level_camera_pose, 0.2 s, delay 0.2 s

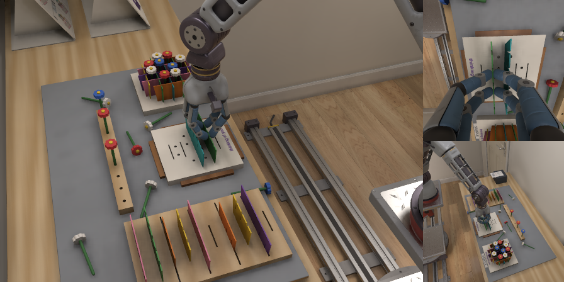R -11 700 764, 0 100 -2, -95 -1 -31, 0, tips 18 -9 147, 18 7 147, -18 7 147, -18 -8 146. Base. Camera 777, 0 70 72, 100 0 0
R497675441500600498405499469000t500500500i500500500m500500500r500500500 B500500500

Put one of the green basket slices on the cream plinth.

R497675441500600498405499469011t500494500i500507499m500507499r500494500
